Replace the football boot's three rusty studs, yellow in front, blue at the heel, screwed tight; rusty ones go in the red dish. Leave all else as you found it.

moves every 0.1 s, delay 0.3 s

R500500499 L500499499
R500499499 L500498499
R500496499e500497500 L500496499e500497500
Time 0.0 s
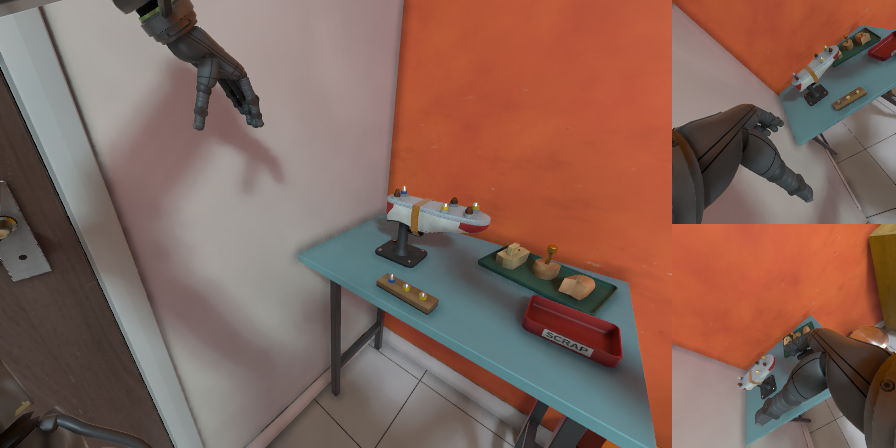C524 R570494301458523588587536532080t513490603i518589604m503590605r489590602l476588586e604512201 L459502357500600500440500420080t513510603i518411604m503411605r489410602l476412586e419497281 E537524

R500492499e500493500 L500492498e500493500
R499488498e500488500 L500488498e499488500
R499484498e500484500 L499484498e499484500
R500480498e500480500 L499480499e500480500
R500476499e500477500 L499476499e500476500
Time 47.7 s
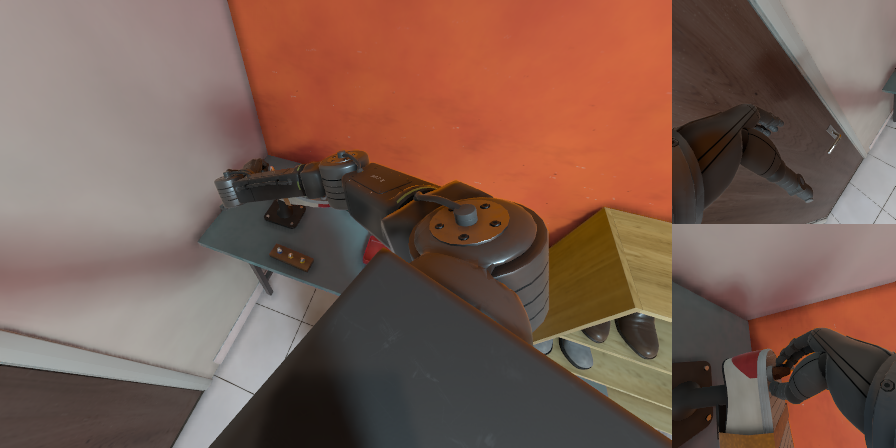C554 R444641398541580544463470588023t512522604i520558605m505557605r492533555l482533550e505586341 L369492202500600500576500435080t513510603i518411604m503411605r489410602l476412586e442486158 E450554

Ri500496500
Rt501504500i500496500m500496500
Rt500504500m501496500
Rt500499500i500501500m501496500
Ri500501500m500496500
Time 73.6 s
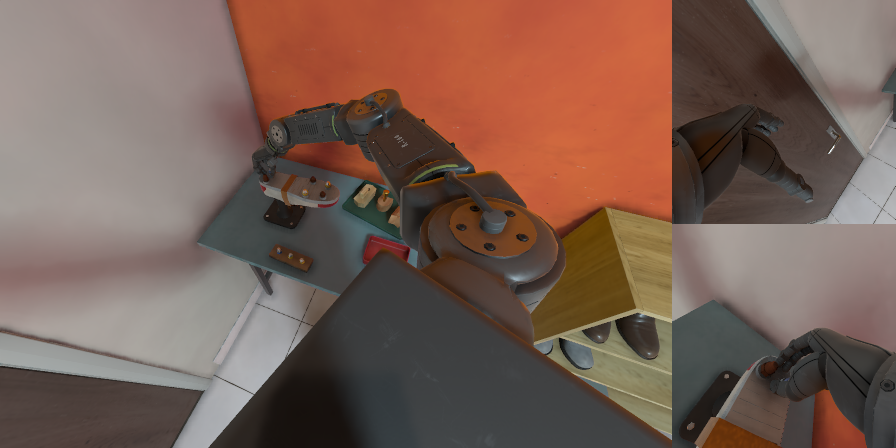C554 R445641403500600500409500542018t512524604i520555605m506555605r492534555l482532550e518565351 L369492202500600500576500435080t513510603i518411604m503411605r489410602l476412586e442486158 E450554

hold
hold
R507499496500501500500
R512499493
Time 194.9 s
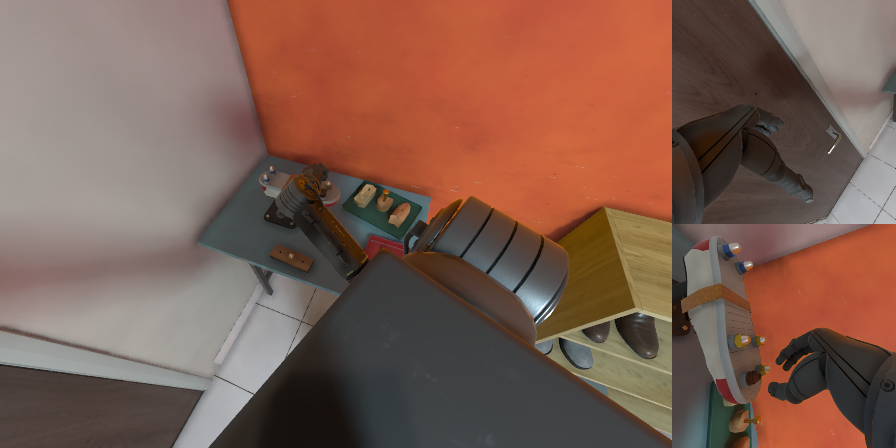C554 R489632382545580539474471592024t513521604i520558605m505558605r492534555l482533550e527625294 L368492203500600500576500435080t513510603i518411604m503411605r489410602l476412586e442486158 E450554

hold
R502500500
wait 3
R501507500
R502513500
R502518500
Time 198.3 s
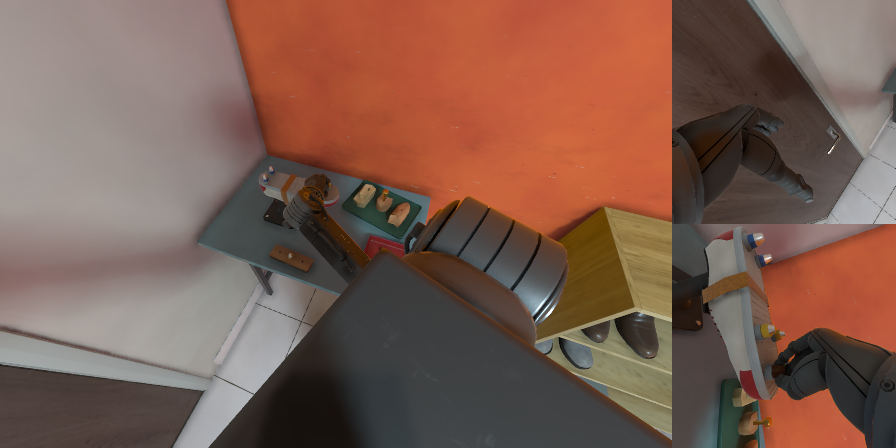C554 R490641383543580542468470590000t510533602i520550605m504536601r492534552l482534547e531625292 L368492203500600500576500435080t513510603i518411604m503411605r489410602l476412586e441486158 E450554

R499500498500473500500
R499500497500473500500t508539473i493468482m498486489r500501498l500501498e549478518
R498500497499473501500
R498500497499473501500
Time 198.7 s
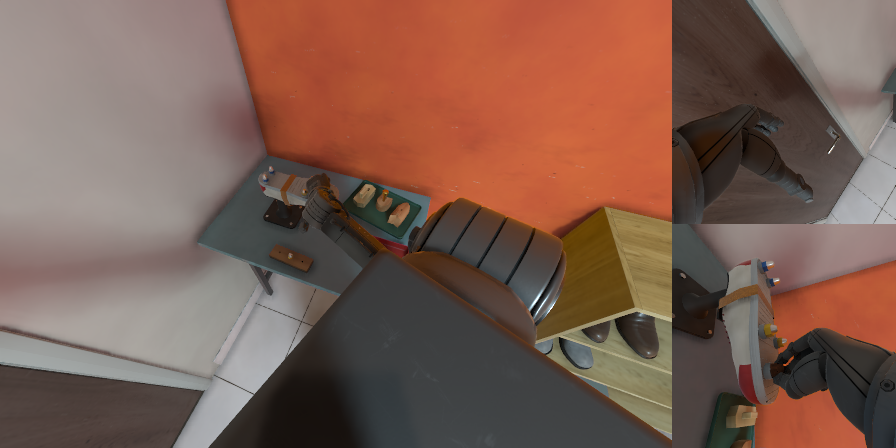C554 R490641383530580552444470578000t512533602i520550606m504533600r492534550l482534545e546623294 L368492203500600500576500435080t513510603i518411604m503411605r489410602l476412586e441486158 E450554

R499500496499473500500
R500500496499474500500t509540472r500501499l500501500
R499500495500481500500
R499500495
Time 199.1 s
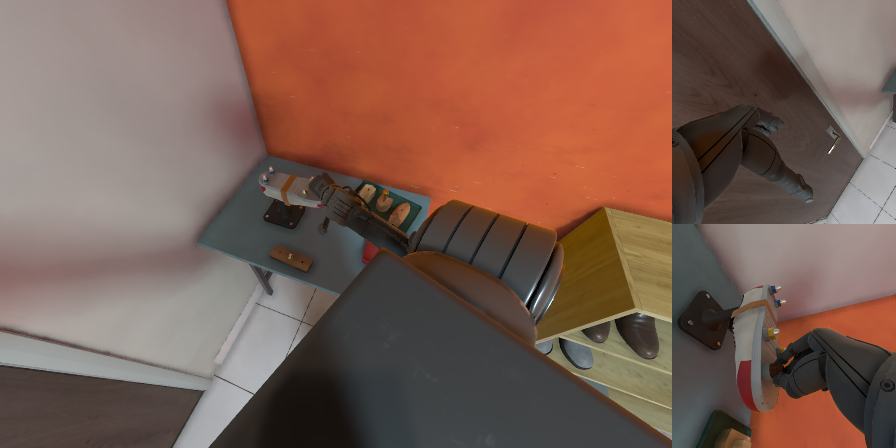C554 R489641384514580559425470558000t512532603i520549606m504532600r492534548l482534543e561616300 L368492203500600500576500435080t513510603i518411604m503411605r489410602l476412586e441486158 E450554

hold
hold
R499500494
hold
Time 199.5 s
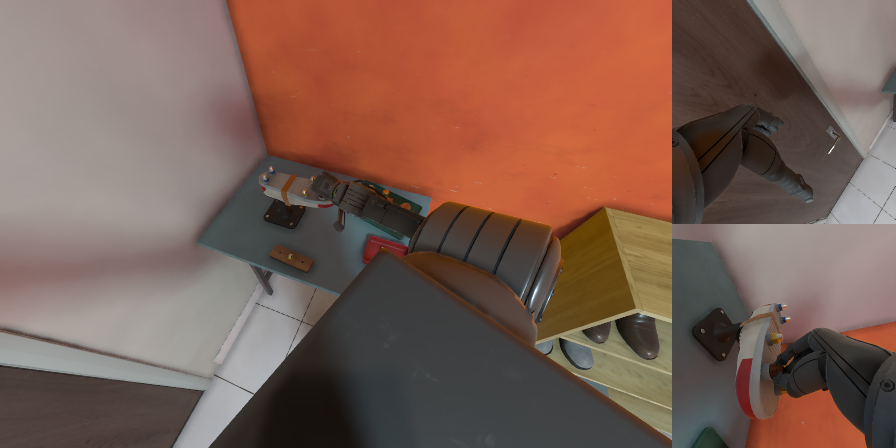C554 R489641383501580560413470540000t512533603i520548606m504532600r492535547l482535543e571606307 L368492203500600500576500435080t513510603i518411604m503411605r489410602l476412586e441486157 E450554

hold
R499500494499499500500t504523489i496483493m499493495
R499500494499498500500t500499500i500499500m500499500
R499500494499497500500i500501500m500501500
R499500495500496500500t500498500i501501500m500502500
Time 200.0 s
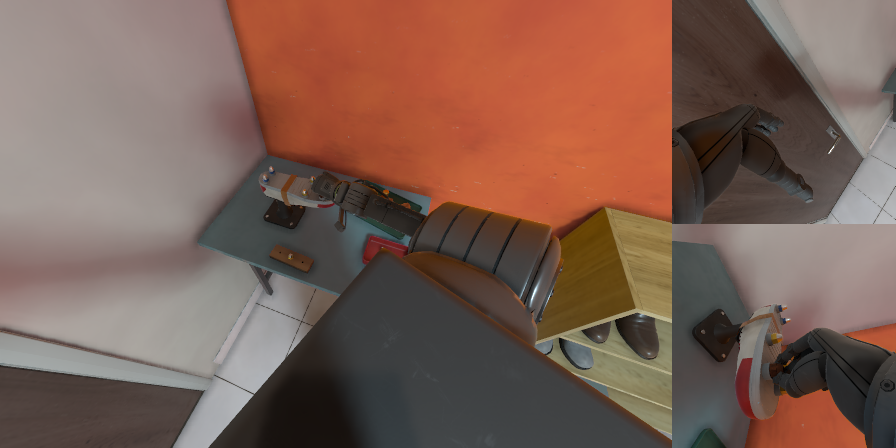C554 R489641384500580560413470539000t512533603i520548606m504532600r492535547l482535543e572606307 L368492203500600500576500435080t513510603i518411604m503411605r489410602l476412586e441486157 E450554

R499500496500496500500t500499500i500500499m500503500
R499500498500496500500t500498500i500501499m500503500
R499500498500497500500t500492501i500507499m501518503r500500502l500498502
R499499498499497500500t500487501i500509499m501524503r500499503l500499502
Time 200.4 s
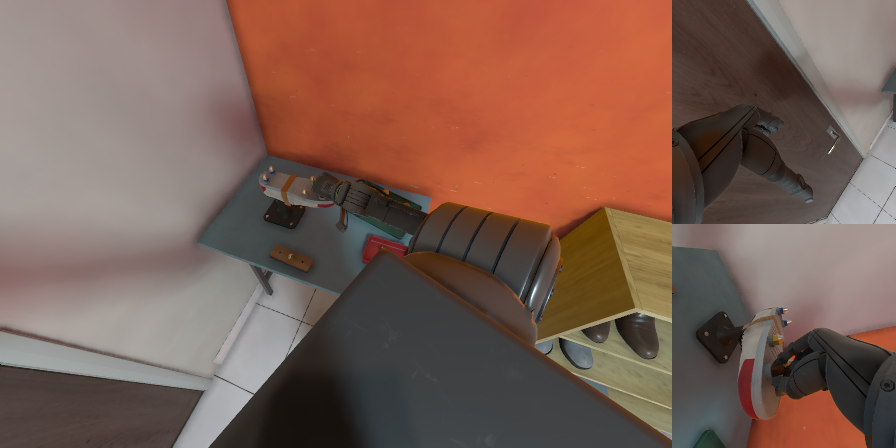C554 R489641383498580560412470537000t512530603i521551607m504533601r492535547l482535543e573605309 L368492203500600500576500435080t513510603i518411604m503411605r489410602l476412586e441486158 E450554

R499498499493498500500t501486501i499507499m501525505r500499507l500498505
R498497500486499499500t501494500i499502499m502523504r500499505l500499502
R499495502481500499500t500501500i500499500m501508502l500500501
R500496502478500498500t500504500m500499501r500500502l501500503
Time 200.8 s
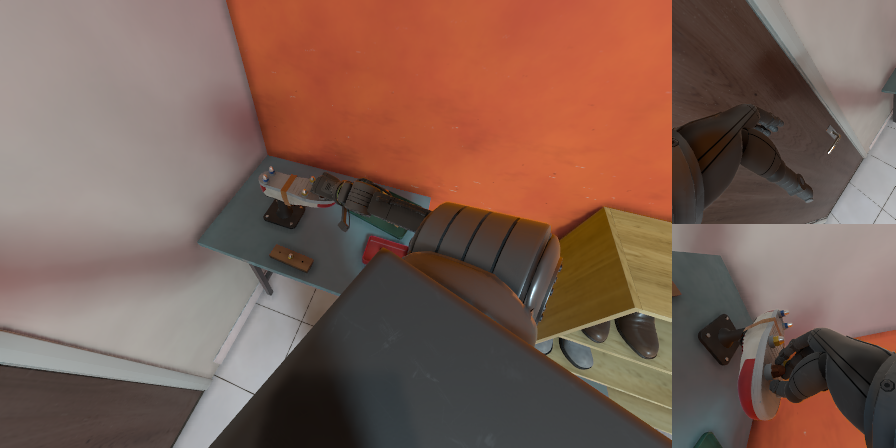C554 R489641383496580559411471534019t512522604i521558605m505549602r492535549l481534545e574603310 L368492203500600500576500435080t513510603i518411604m503411605r489410602l476412586e441486158 E450554

R500496502477501499500r500500502
R500497502477501498500i500499500m499496500
R500498502477501499500m500498500
R500498502477501499500
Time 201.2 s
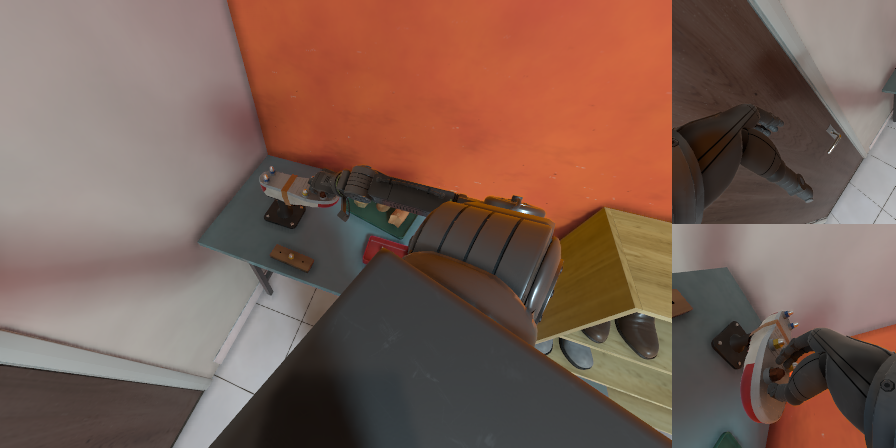C554 R489641383497591542410479539027t513520604i520558605m506561605r492534554l482533548e576594320 L368492203500600500576500435080t513510603i518411604m503411605r489410602l476412586e442486158 E450554

R501499502477501499500
R501499504479501499500
R505499510485500499500
R509498517491500500500t500502500i500498500m500498500
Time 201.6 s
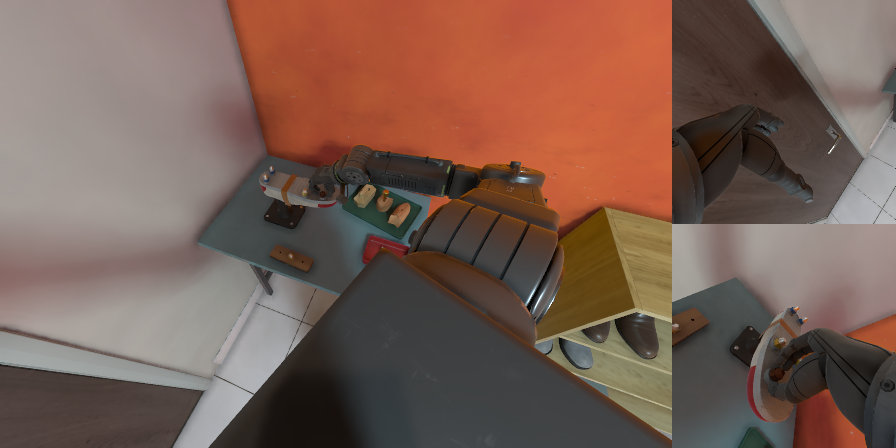C554 R489641383499599517410491544024t513521604i520558605m505558605r492534555l482533550e574584330 L368492203500600500576500435080t513510603i518411604m503411605r489410602l476412586e442486158 E450554

R512499514t500506499i499497500m500497499
R511499505t502521493i498490497m499489496r500500498l500500499
R504499491t500502500i500499500m500498500r499500500l500499500
R495499479t501514496i499492498m500492498r500500499l500500499
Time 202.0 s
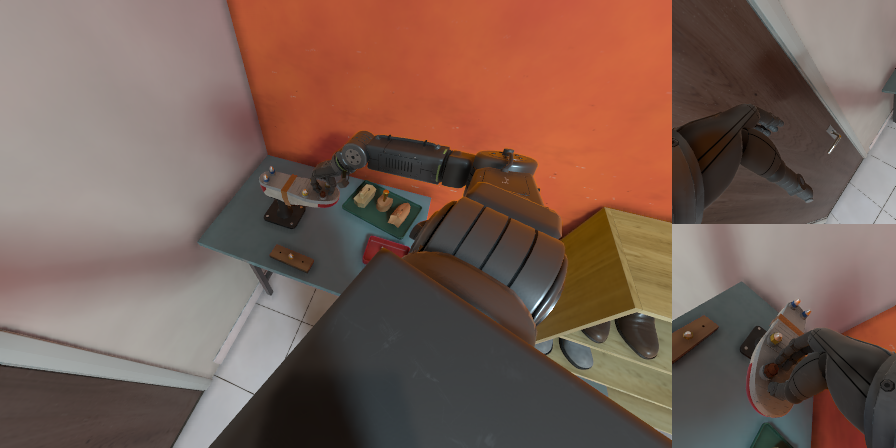C554 R491641386500600500411500545023t513521604i520557605m506557605r492534555l482533550e571580334 L368492203500600500576500435080t513510603i518411604m503411605r489410602l476412586e442486158 E450554

R489499471t499490503i501504501m500505502r500500501l500500501
R485500469i501503501
R484500479t500489503
R484500496
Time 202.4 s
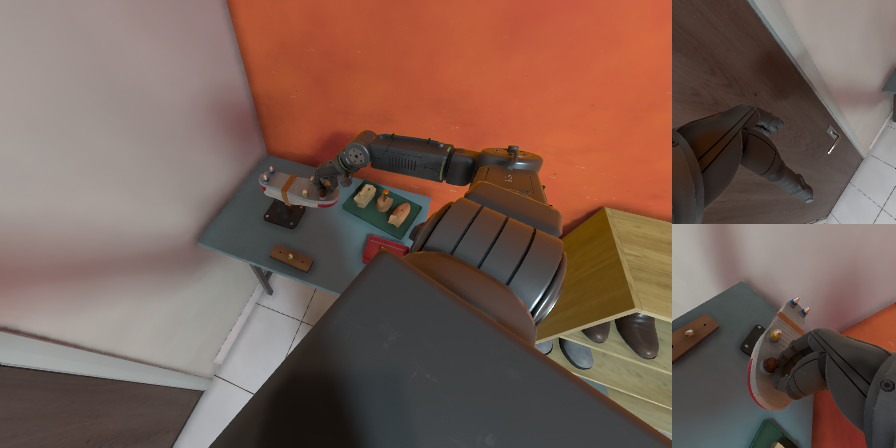C554 R491640384500600500411499545006t513534602i519554605m505550604r492534555l482533549e572579334 L368492203500600500576500435080t513510603i518411604m503411605r489410602l476412586e441486158 E450554

R494499518m501498500
R506499532
R518500527
R523500514t497504499
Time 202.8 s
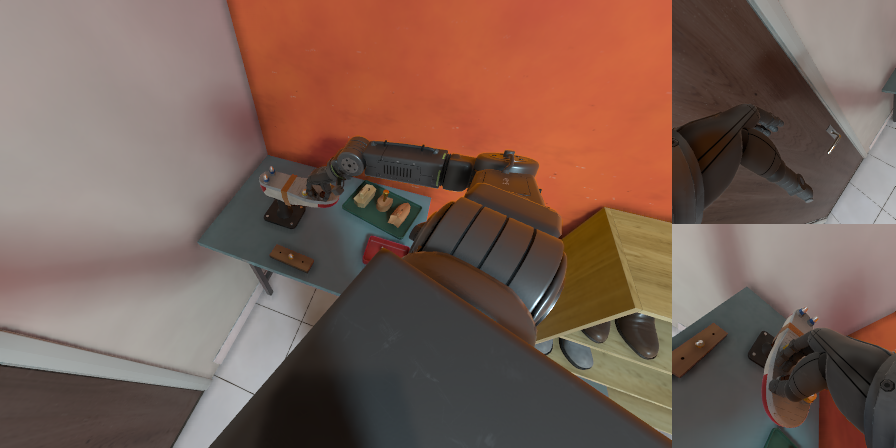C554 R486641380500600500411500545020t513523605i520556605m505556605r492534555l482533550e571581334 L369492203500600500576500435080t513510603i518411604m503411605r489410602l476412586e442486158 E450554

R515500495t497505499
R502498480t499502500
R491498470
R486498470
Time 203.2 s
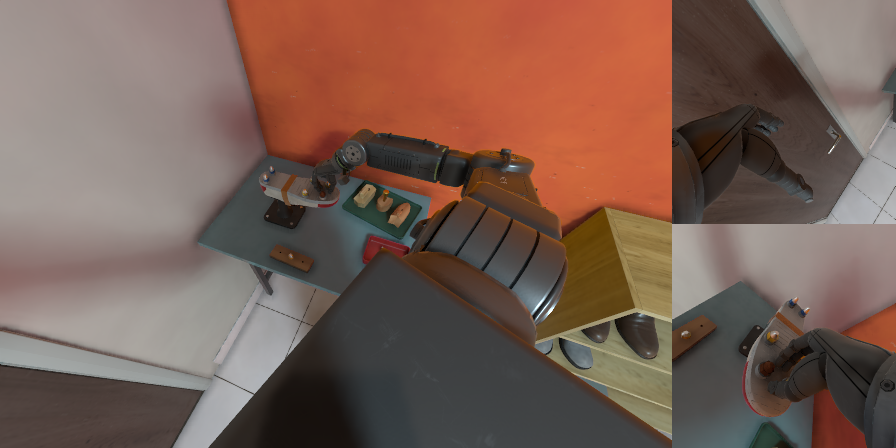C554 R491641387500600500411500545020t513523605i520556605m506555606r492534555l482533550e570581334 L368492203500600500576500435080t513510603i518411604m503411605r489410602l476412586e442486158 E450554

R484499482i500496499
R484500498m500497499
R494499519i500499500
R507500531
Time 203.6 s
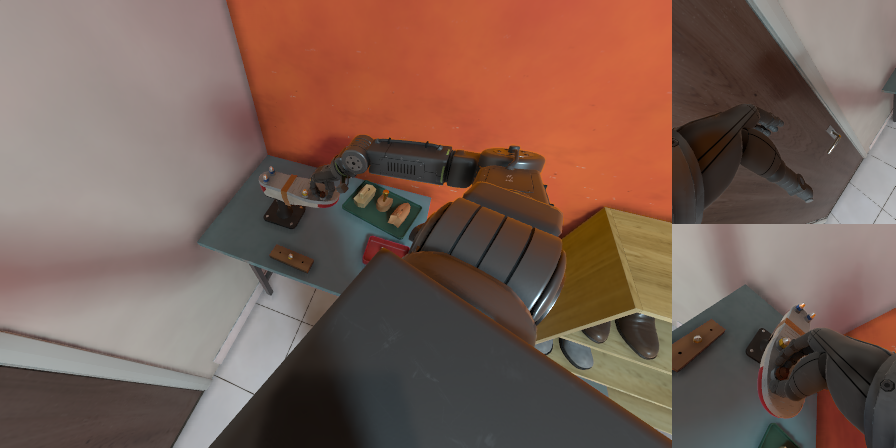C554 R489641379500600500411500545021t512524605i520556606m505558606r492534555l482533550e573579333 L368492203500600500576500435080t513510603i518411604m503411605r489410602l476412586e442486158 E450554

R519499527
R524499515
R515500496t496505499
R502499480t499501499
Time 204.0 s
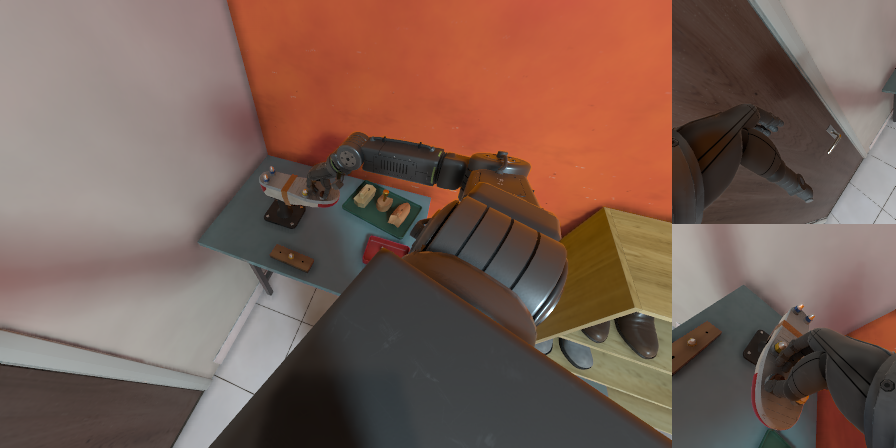C554 R487641385500600500411500545023t517519606i520555605m505555605r492534555l482533550e569582335 L368492203500600500576500435080t513510603i518411604m503411605r489410602l476412586e442486159 E450554

R491499470
R485498469
R483499482
R482499494i500496499
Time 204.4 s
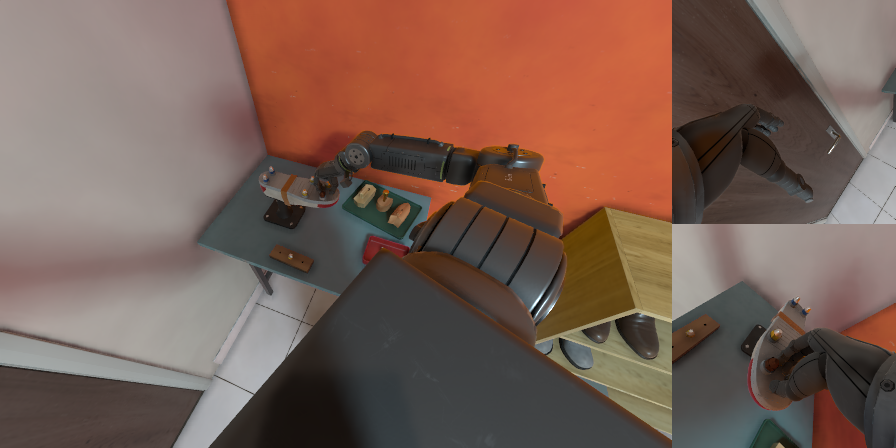C554 R491641384500600500411500545019t512524604i520557606m505555605r492534555l482533550e572578334 L368492203500600500576500435080t513510603i518411604m503411605r489410602l476412586e441486157 E450554

R493498516t501500500i500499499
R505499530
R512500527i500501500
R513500516t497503500
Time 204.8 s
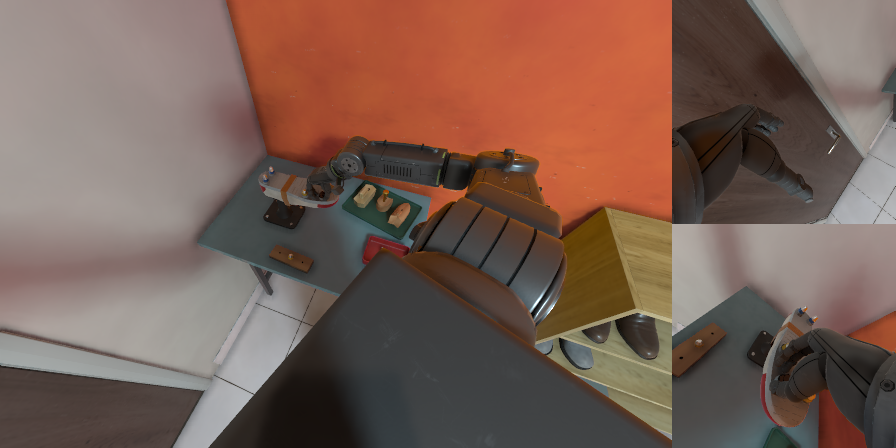C554 R486641380500600500411500545019t512524604i520555605m505555605r492534555l482533550e571580334 L368492202500600500576500435080t513510603i518411604m503411605r489410602l476412586e441486158 E450554

Rt496506500
Rt499502500
hold
hold
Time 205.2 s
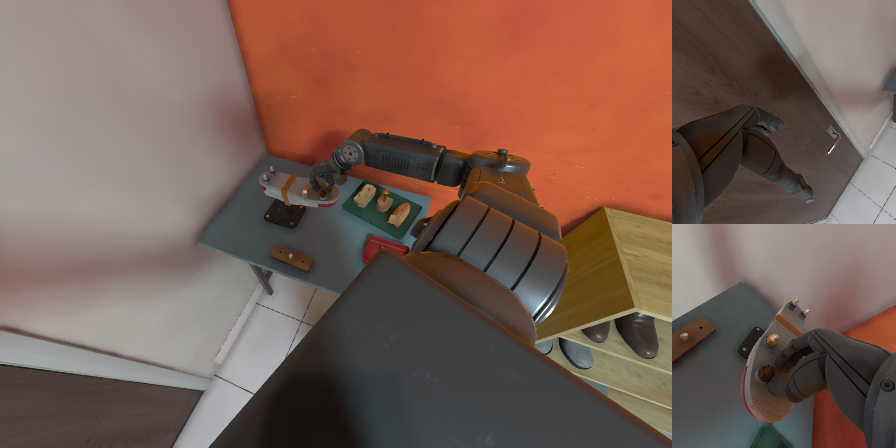C554 R489641387500600500411500545020t513522605i520555605m505555605r492534555l482533550e569581335 L368492203500600500576500435080t513510603i518411604m503411605r489410602l476412586e441486158 E450554

hold
hold
hold
R507499499
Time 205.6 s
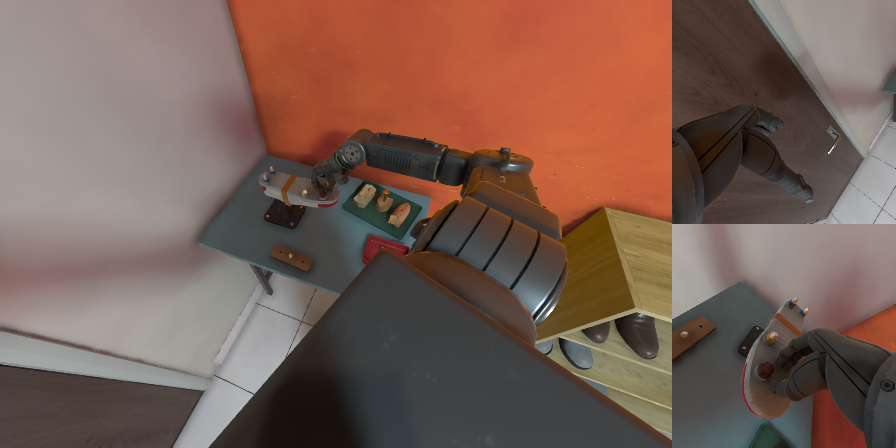C554 R490641387500600500411500545019t512524605i520555605m505555605r492534555l482533550e570580335 L368492203500600500576500435080t513510603i518411604m503411605r489410602l476412586e442486158 E450554

R511499496
R507498488
R498499478
R490499471
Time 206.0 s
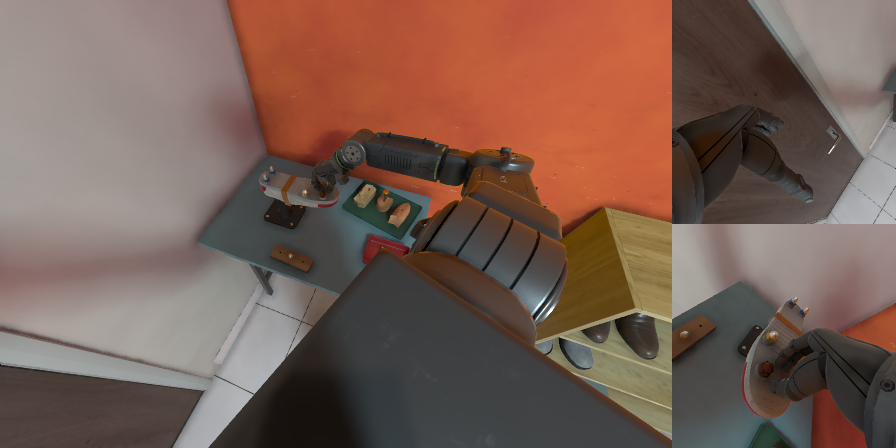C554 R491641387500600500411500545019t512524605i520555605m505555605r492534555l482533550e570580335 L368492203500600500576500435080t513510603i518411604m503411605r489410602l476412586e442486158 E450554

R485500470500500500500
R484499482i500496500
R485500498i500498500
R495499519
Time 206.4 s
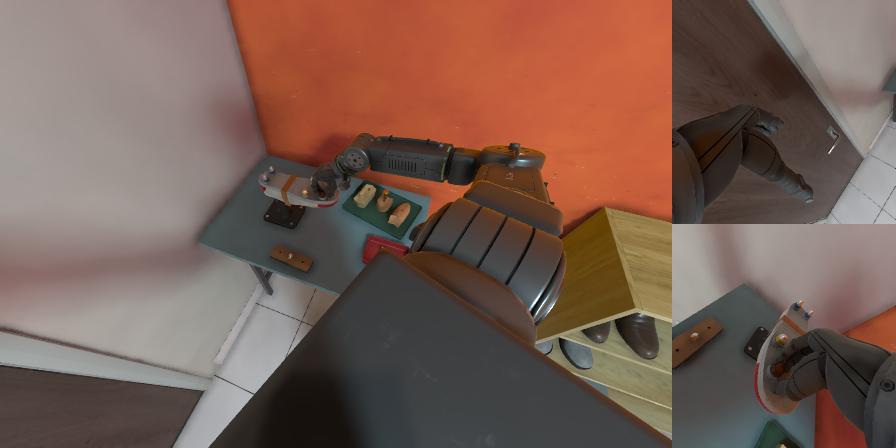C554 R490640381500600500411500545021t512524605i520558606m505556606r492534555l482533550e573578334 L368492203500600500576500435080t513510603i518411604m503411605r489410602l476412586e442486158 E450554

R507499532
R518500527
R523499514
R514500495t496504499
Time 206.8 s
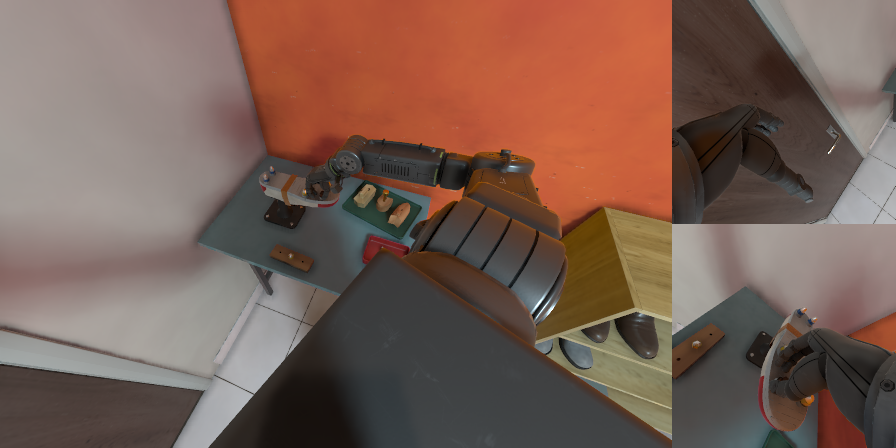C554 R486641382500600500411500545019t513523605i520555605m505555605r492534555l482533550e570581335 L368492203500600500576500435080t513510603i518411604m503411605r489410602l476412586e442486158 E450554

R502499480t499501500
R491498471
R486499469
R484499482
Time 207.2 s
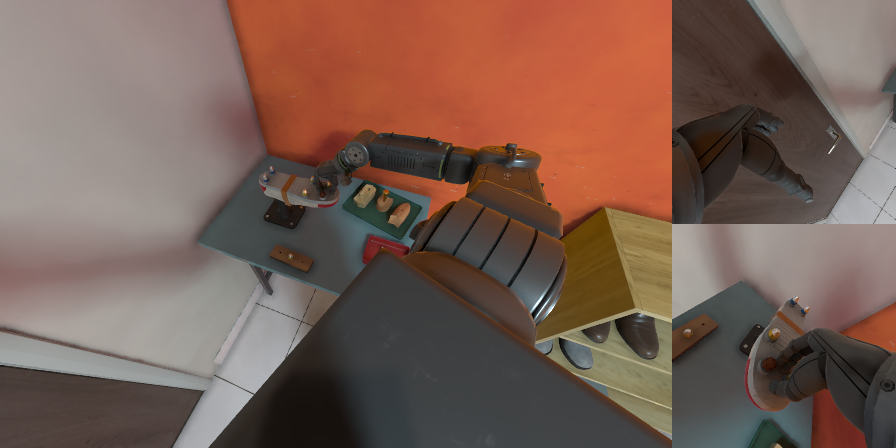C554 R492641385500600500411500545019t512523605i520555605m505555605r492534555l482533550e571578335 L368492203500600500576500435080t513510603i518411604m503411605r489410602l476412586e441486158 E450554

R485500498
R494499519
R507499532
R519500527
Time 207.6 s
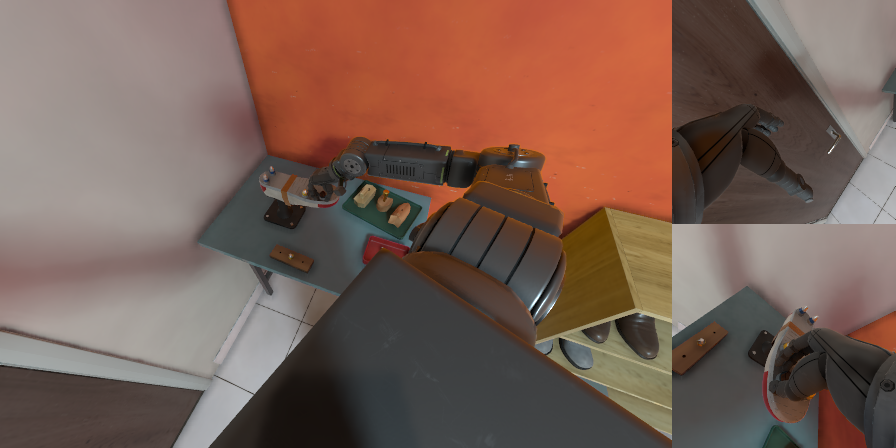C554 R488641378500600500411500545019t512523605i520555605m505556606r492534555l482533550e573578334 L368492203500600500576500435080t513510603i518411604m503411605r489410602l476412586e442486158 E450554

R524499514
R515500495t497505499
R501499480t499501499
R490498471
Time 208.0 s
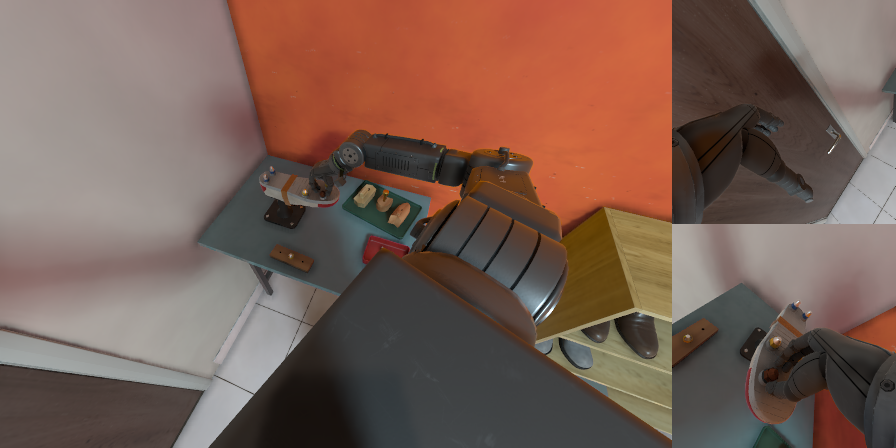C554 R489640387500600500411500545021t514521605i520555605m505555605r492534555l482533550e569580336 L368492203500600500576500435080t513510603i518411604m503411605r489410602l476412586e442486158 E450554

R485499469
R484499481
R485500498
R495499519
